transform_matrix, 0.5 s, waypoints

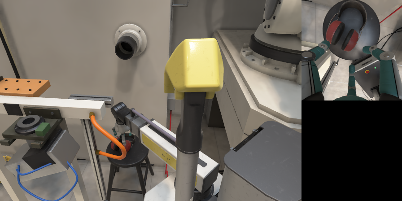R 606 26 598, 13 -13 -98, -88 -47 -5, 81, tips 0 -67 147, 34 20 146, -34 20 146. Camera -269 490 1495, 67 -51 -54, -62 -79 -1
matrix: 0.451 -0.883 0.129 0.606 -0.875 -0.466 -0.130 0.026 0.175 -0.054 -0.983 0.598; gripper: 0.081; thumb: 0.000 -0.067 0.147; index: 0.034 0.020 0.146; middle: -0.034 0.020 0.146

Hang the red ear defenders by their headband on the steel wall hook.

matrix: 0.459 -0.879 0.132 0.676 -0.871 -0.474 -0.130 0.045 0.177 -0.056 -0.983 0.597; thumb: 0.000 -0.067 0.146
